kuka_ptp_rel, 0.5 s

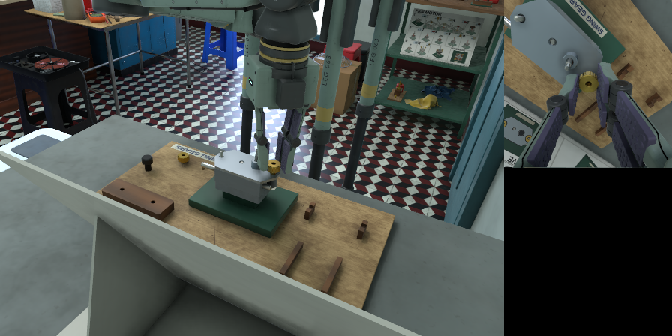R joints 7 103 -78 103 -75 99 -141, 563 346 120, 0 0 -100, -86 51 0, 20. Torso joints 619. Camera 966 666 437, -62 -56 -55, -69 72 5

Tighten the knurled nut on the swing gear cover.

PTP_REL {A1 0.93, A2 5.26, A3 -4.22, A4 -0.03, A5 4.29, A6 -5.24, A7 59.15}
GRIP(0.0)
SET_torso({t1 0.8})
